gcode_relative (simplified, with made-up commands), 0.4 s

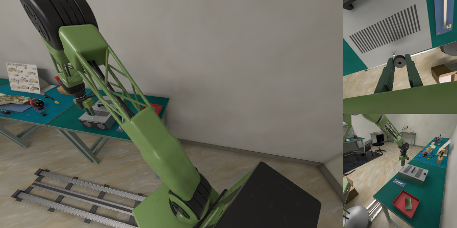R 838 202 130, 0 0 -100, -83 -56 0, 27. Camera 5 142 693, 57 -47 -67, -63 -78 0

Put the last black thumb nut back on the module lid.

G91 G1 X10.1 Y8.1 Z-4.7 A0.3 B0.0 C6.0 S19.0
